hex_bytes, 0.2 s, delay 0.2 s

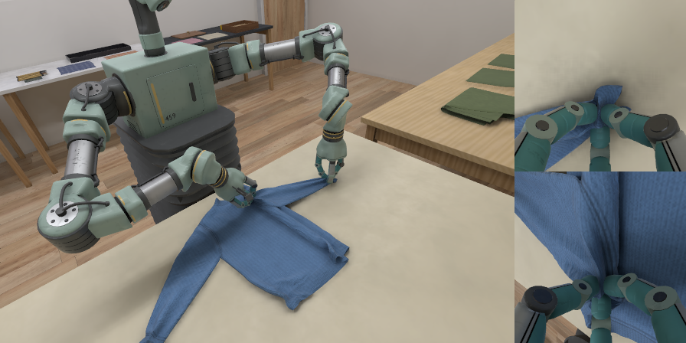R -68 567 649, 44 80 41, -85 52 -10, 3, tips 0 -8 147, 9 6 147, -8 6 148. L 191 584 736, 0 100 0, 91 0 41, 3, tips 0 9 147, 9 -5 147, -8 -5 147. Base. Camera 601, -5 59 80, 100 8 0

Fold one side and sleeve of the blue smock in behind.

7FC7F680E800800800D018008008008008008008008008007CC7C96EF804804856CD7800800800800800800800800800800800800
